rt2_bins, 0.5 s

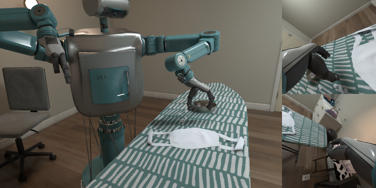R 432 -195 253, 0 0 -100, 98 17 0, 0, tips 33 78 95, 29 110 121, 5 41 64. L 448 335 72, 0 -1 -100, -20 -98 0, 71, tips 15 -4 125, 21 -89 125, 4 -92 125. Camera 1093 -121 378, -91 28 -30, 30 95 -4

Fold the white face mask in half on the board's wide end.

0 128 128 128 128 128 128 255 128 128 128 128 128 128 128 128 128 191 72 112 131 129 101 64 128 133 128 128 126 128 128 128 128
